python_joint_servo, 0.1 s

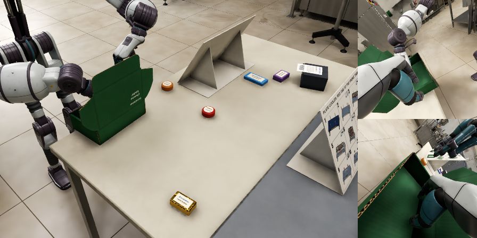R joints 45 31 -58 94 56 -49 -50, 663 -3 835, 42 -2 -91, 3 100 -1, 41, tips 21 16 154, 22 100 155, 8 54 93. L joints 35 37 -30 105 75 -84 -48, 573 145 947, 1 0 -100, -8 100 0, 16, tips 22 -33 153, 23 -83 155, 8 -54 93. Torso joints 569. Base. Camera 1503 -543 1618, -52 57 -63, 74 67 0
right.servo_j([0.778, 0.545, -1.010, 1.645, 0.984, -0.863, -0.881])
right.gripper.move(0.041)
right.move_thumb(0.021, 0.016, 0.154)
right.move_index(0.022, 0.100, 0.155)
right.move_middle(0.008, 0.054, 0.093)
left.servo_j([0.613, 0.645, -0.525, 1.829, 1.311, -1.460, -0.836])
left.gripper.move(0.016)
left.move_thumb(0.022, -0.033, 0.153)
left.move_index(0.023, -0.083, 0.155)
left.move_middle(0.008, -0.054, 0.093)
torso.move(0.569)
base.move(0.000, 0.000, 0.000)

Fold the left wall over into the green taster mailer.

right.servo_j([0.795, 0.540, -1.026, 1.596, 1.042, -0.793, -1.042])
right.gripper.move(0.044)
right.move_thumb(0.021, 0.013, 0.153)
right.move_index(0.022, 0.102, 0.155)
left.servo_j([0.612, 0.644, -0.526, 1.826, 1.311, -1.460, -0.838])
